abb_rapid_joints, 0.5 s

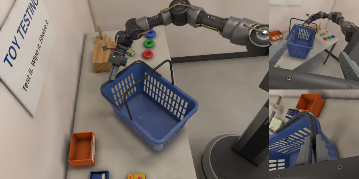R joints 66 91 -85 61 -26 41 -81, 469 -775 1131, 76 22 -61, -8 -91 -42, 10. L joints 80 44 -29 125 -55 30 -72, 392 92 1482, -7 -97 -23, -100 7 1, 110. Torso joints 892. Camera 904 -150 1982, -42 -45 -79, -67 74 -6
T_ROB_R: MoveAbsJ [65.6,91.4,-84.5,60.9,-26.1,40.7,-81.2], vmax, fine, tool0;
T_ROB_R: g_MoveTo 9.9;
T_ROB_L: MoveAbsJ [80.1,43.8,-28.5,125.4,-55.4,30.0,-72.2], vmax, fine, tool0;
T_ROB_L: g_MoveTo 110.0;
Set_torso [891.5];

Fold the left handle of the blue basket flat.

T_ROB_R: MoveAbsJ [65.6,91.5,-84.5,61.0,-26.2,40.7,-81.2], vmax, fine, tool0;
T_ROB_R: g_MoveTo 35.9;
